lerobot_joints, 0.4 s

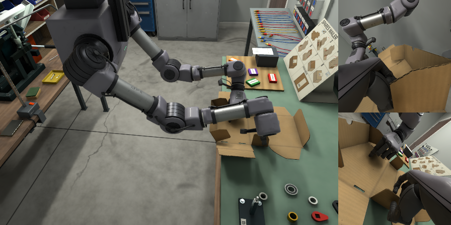R joints 42 -4 63 35 -84 -78, 660 -123 885, 22 4 -97, 18 98 8, 9, tips 15 27 108, 22 60 110, 5 43 75, -11 40 67, -27 37 59. L joints 34 -10 66 48 -97 -77, 545 14 853, -7 -32 -95, 3 95 -32, 0, tips 21 -44 81, 21 -50 125, 5 -44 74, -11 -40 66, -27 -38 60. Torso joints 468. Base. Camera 367 -829 1660, -10 73 -67, 99 9 -5
{"right_j1.pos": 42.3, "right_j2.pos": -4.0, "right_j3.pos": 62.5, "right_j4.pos": 34.7, "right_j5.pos": -83.7, "right_j6.pos": -78.2, "right_grip.pos": 10, "right_thumb_x.pos": 15.5, "right_thumb_y.pos": 27.4, "right_thumb_z.pos": 108.4, "right_index_x.pos": 22.1, "right_index_y.pos": 60.3, "right_index_z.pos": 109.6, "right_middle_x.pos": 5.0, "right_middle_y.pos": 43.3, "right_middle_z.pos": 74.8, "right_ring_x.pos": -11.3, "right_ring_y.pos": 40.1, "right_ring_z.pos": 66.5, "right_little_x.pos": -27.0, "right_little_y.pos": 37.4, "right_little_z.pos": 59.3, "left_j1.pos": 34.2, "left_j2.pos": -9.9, "left_j3.pos": 66.2, "left_j4.pos": 48.0, "left_j5.pos": -96.9, "left_j6.pos": -77.4, "left_grip.pos": 0, "left_thumb_x.pos": 21.0, "left_thumb_y.pos": -43.9, "left_thumb_z.pos": 80.6, "left_index_x.pos": 20.6, "left_index_y.pos": -49.8, "left_index_z.pos": 125.4, "left_middle_x.pos": 5.0, "left_middle_y.pos": -43.8, "left_middle_z.pos": 74.2, "left_ring_x.pos": -11.3, "left_ring_y.pos": -40.2, "left_ring_z.pos": 66.1, "left_little_x.pos": -27.0, "left_little_y.pos": -37.7, "left_little_z.pos": 59.8, "t1.pos": 467.7, "forward.pos": 0.0, "left.pos": 0.0, "turn_left.pos": 0.0}

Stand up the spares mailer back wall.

{"right_j1.pos": 42.0, "right_j2.pos": -2.9, "right_j3.pos": 63.3, "right_j4.pos": 35.6, "right_j5.pos": -84.5, "right_j6.pos": -78.3, "right_grip.pos": 0, "right_thumb_x.pos": 15.4, "right_thumb_y.pos": 33.4, "right_thumb_z.pos": 108.4, "right_index_x.pos": 21.3, "right_index_y.pos": 52.0, "right_index_z.pos": 109.7, "right_middle_x.pos": 5.0, "right_middle_y.pos": 43.6, "right_middle_z.pos": 75.1, "right_ring_x.pos": -11.3, "right_ring_y.pos": 40.2, "right_ring_z.pos": 66.6, "right_little_x.pos": -26.9, "right_little_y.pos": 37.4, "right_little_z.pos": 59.3, "left_j1.pos": 33.5, "left_j2.pos": -10.2, "left_j3.pos": 65.6, "left_j4.pos": 47.2, "left_j5.pos": -96.3, "left_j6.pos": -78.1, "left_grip.pos": 0, "left_thumb_x.pos": 21.0, "left_thumb_y.pos": -44.0, "left_thumb_z.pos": 80.7, "left_index_x.pos": 21.6, "left_index_y.pos": -58.4, "left_index_z.pos": 127.4, "left_middle_x.pos": 5.0, "left_middle_y.pos": -43.8, "left_middle_z.pos": 74.1, "left_ring_x.pos": -11.2, "left_ring_y.pos": -40.3, "left_ring_z.pos": 66.0, "left_little_x.pos": -27.0, "left_little_y.pos": -37.6, "left_little_z.pos": 59.8, "t1.pos": 467.0, "forward.pos": 0.1, "left.pos": 0.2, "turn_left.pos": 0.0}
